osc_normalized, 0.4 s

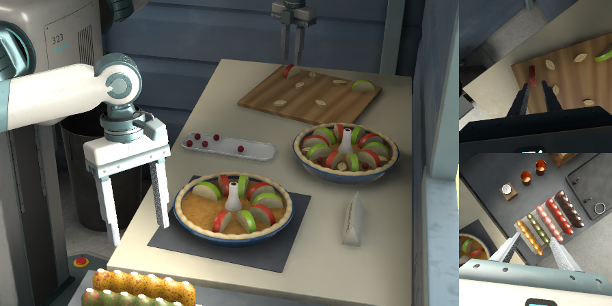R 577 -453 219, 15 -9 -99, -50 -87 0, 80. L 425 652 74, 0 -1 -100, 98 -21 0, 34. Base. Camera 1140 -1304 958, -37 78 -51, 90 43 1

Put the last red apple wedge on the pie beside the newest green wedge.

[0.000, 0.000, 0.000, 0.000, 0.000, 0.000, -0.25, -0.007, 0.064, -0.024, 0.000, 0.002, -0.071, 0.46, 0.000, 0.000, 0.000]
